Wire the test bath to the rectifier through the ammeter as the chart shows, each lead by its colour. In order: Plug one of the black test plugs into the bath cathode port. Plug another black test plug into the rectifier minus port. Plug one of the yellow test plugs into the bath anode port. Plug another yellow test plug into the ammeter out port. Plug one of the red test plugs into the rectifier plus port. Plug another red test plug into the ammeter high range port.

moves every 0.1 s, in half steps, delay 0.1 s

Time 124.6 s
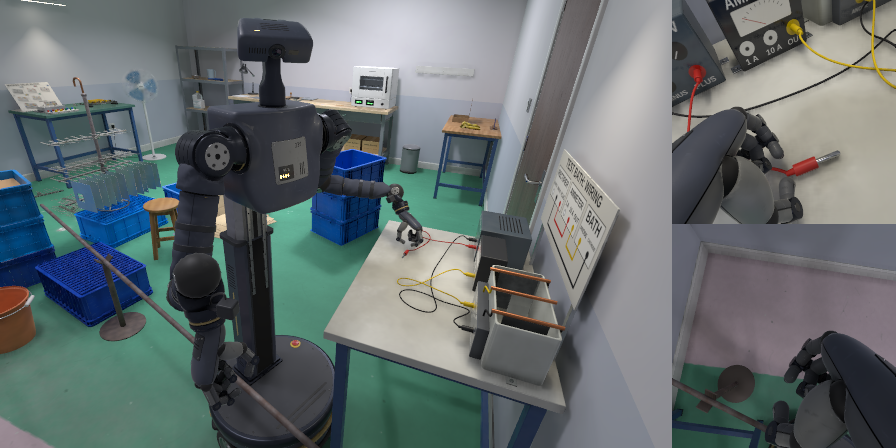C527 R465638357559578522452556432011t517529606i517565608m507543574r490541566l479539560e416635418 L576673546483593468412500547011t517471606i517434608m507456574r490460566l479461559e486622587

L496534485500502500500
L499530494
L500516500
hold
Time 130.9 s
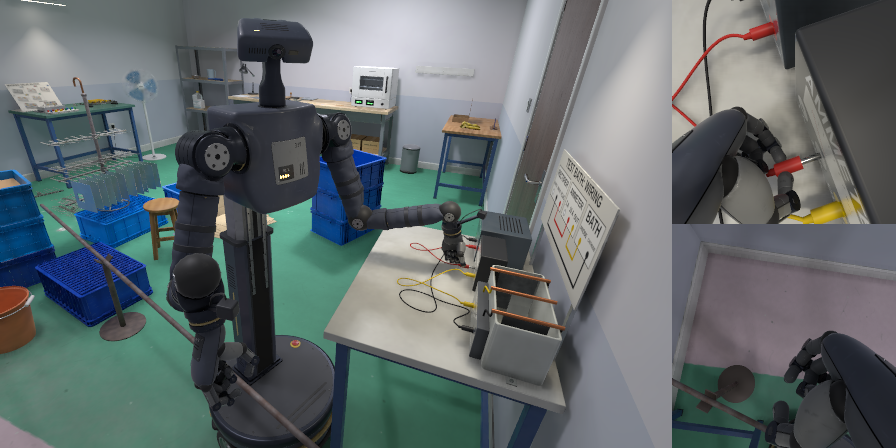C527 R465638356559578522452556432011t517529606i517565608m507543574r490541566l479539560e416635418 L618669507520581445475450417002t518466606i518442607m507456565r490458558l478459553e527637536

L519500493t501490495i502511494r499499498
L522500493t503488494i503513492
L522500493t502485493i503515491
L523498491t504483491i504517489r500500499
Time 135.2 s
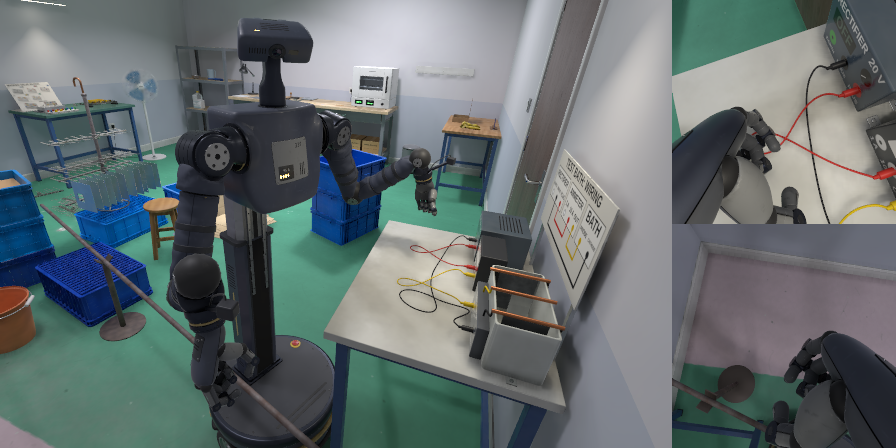C527 R465638356559578522452556432011t517529606i517565608m507543574r490541566l479539560e416635418 L595633537520581445474450417025t516481607i516425607m506456574r490460566l479461559e521628575

hold
hold
hold
hold
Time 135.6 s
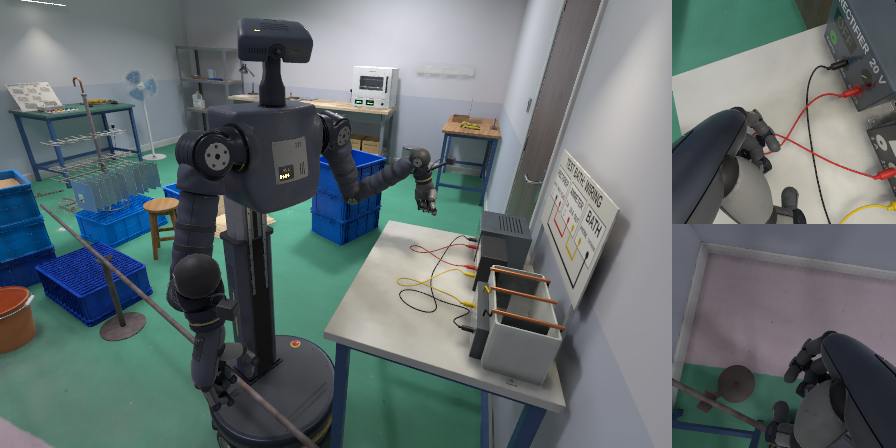C527 R465638356559578522452556432011t517529606i517565608m507543574r490541566l479539560e416635418 L595633537520581445474450417025t516481607i516425607m506456574r490460566l479461559e521628575

hold
hold
hold
hold
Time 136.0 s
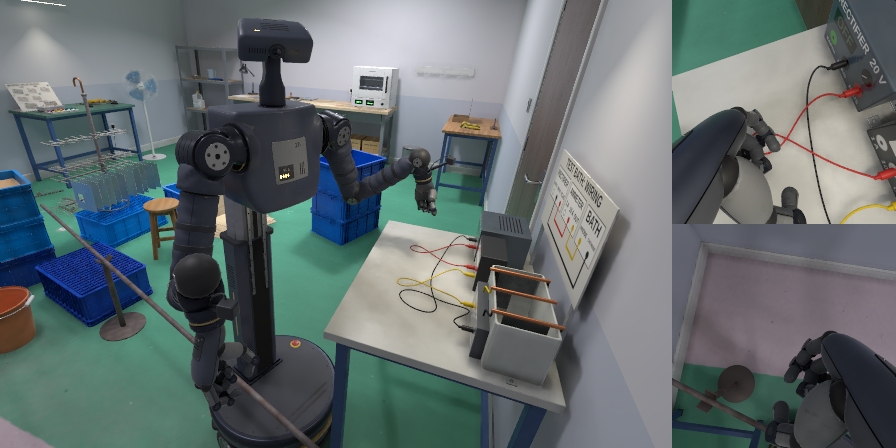C527 R465638356559578522452556432011t517529606i517565608m507543574r490541566l479539560e416635418 L595633537520581445474450417025t516481607i516425607m506456574r490460566l479461559e521628575

hold
hold
hold
hold
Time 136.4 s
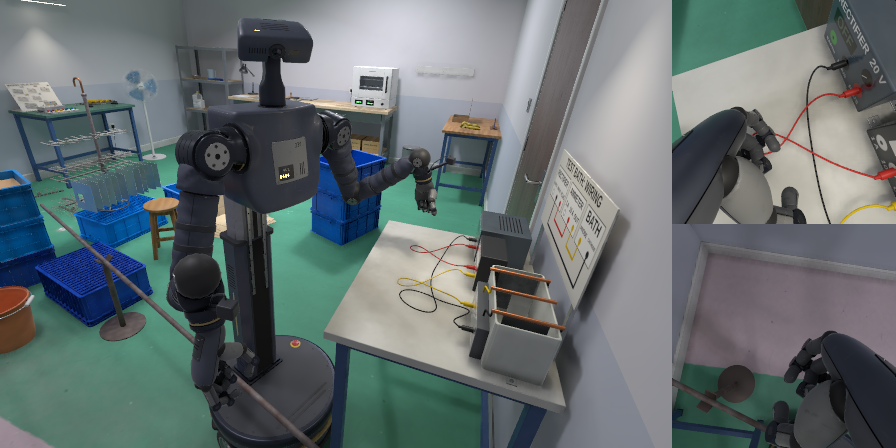C527 R465638356559578522452556432011t517529606i517565608m507543574r490541566l479539560e416635418 L595633537520581445474450417025t516481607i516425607m506456574r490460566l479461559e521628575

done
